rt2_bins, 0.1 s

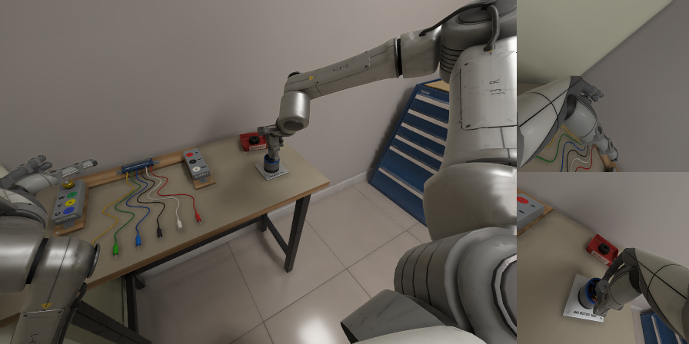R 633 -352 72, -1 1 -100, 97 -23 -1, 11, tips 17 32 122, 18 70 123, 7 47 77, -11 43 69. L 616 170 239, 81 -58 -9, -57 -81 15, 104, tips 9 10 133, 25 -112 135, 7 -113 135, -11 -113 131. Base. Head -27 41. Camera 130 -40 510, 67 -34 -66, -45 -89 0

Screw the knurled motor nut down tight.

0 128 128 129 127 127 90 255 127 128 128 128 128 128 128 128 127 128 128 127 128 128 128 128 128 128 0 128 128 128 128 128 128 128 128 128 128 128 128 128 128 128 128 128
